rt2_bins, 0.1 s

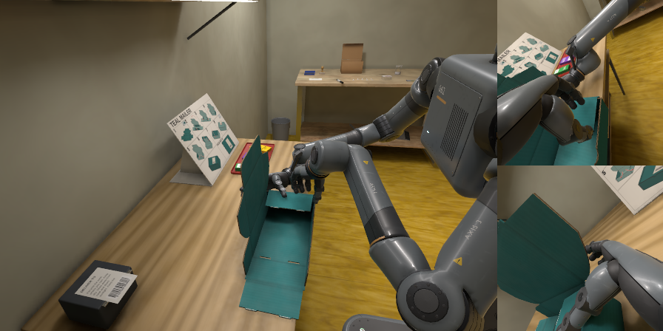R 569 -81 956, 8 100 -5, 99 -9 -9, 96, tips 17 -27 115, 30 118 116, 6 119 118, -19 119 114. L 411 -38 1005, -3 -6 -100, -52 86 -3, 43, tips 17 -19 123, 26 -77 124, 6 -80 124, -15 -79 121. Base. Camera 417 685 1506, 22 -85 -49, -97 -22 -4

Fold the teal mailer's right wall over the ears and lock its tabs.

0 128 128 128 128 128 128 0 128 128 128 128 128 128 128 128 128 128 128 128 128 123 128 126 125 115 142 128 128 128 128 128 128 128 127 129 128 128 128 128 128 128
